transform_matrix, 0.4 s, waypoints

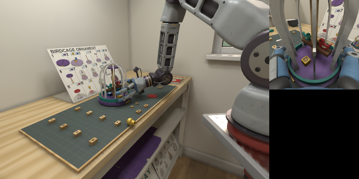R 698 -394 858, 96 13 -24, 14 -99 2, 126, tips 19 -81 142, 18 80 143, -18 81 142, -18 -81 142. Base. Camera 641 311 1105, -4 -94 -33, -100 5 -2
matrix: 0.232 0.143 0.962 0.698 0.054 -0.989 0.134 -0.394 0.971 0.021 -0.237 0.858; gripper: 0.126; thumb: 0.019 -0.081 0.142; index: 0.018 0.080 0.143; middle: -0.018 0.081 0.142; ring: -0.018 -0.081 0.142
base: 0.000 0.000 0.000

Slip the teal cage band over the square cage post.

matrix: 0.232 0.143 0.962 0.698 0.054 -0.990 0.134 -0.394 0.971 0.021 -0.238 0.856; thumb: 0.019 -0.085 0.140; index: 0.018 0.085 0.140; middle: -0.018 0.080 0.143; ring: -0.018 -0.079 0.143
